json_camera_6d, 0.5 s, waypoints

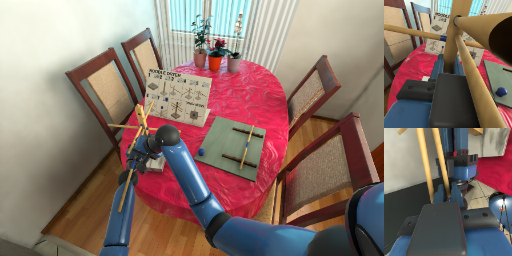R -216 103 694, -63 34 69, 76 45 47, 18. L -217 39 831, 12 -71 69, 99 9 -8, 23. Base. Head -14 45. Camera 782, 0 -71 -70
{"right": {"position": [-0.216, 0.103, 0.694], "rotation": [0.149, -0.824, 0.546, 0.758, 0.450, 0.472], "gripper": 0.018}, "left": {"position": [-0.217, 0.039, 0.831], "rotation": [0.001, -0.699, -0.715, 0.993, 0.086, -0.083], "gripper": 0.023}, "base": [0.000, 0.000, 0.000], "head": [-0.250, 0.780]}

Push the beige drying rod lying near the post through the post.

{"right": {"position": [-0.216, 0.103, 0.693], "rotation": [0.150, -0.827, 0.542, 0.755, 0.450, 0.477], "gripper": 0.000}, "left": {"position": [-0.217, 0.039, 0.831], "rotation": [-0.002, -0.700, -0.714, 0.993, 0.084, -0.085], "gripper": 0.000}, "base": [0.000, 0.000, 0.000], "head": [-0.249, 0.780]}
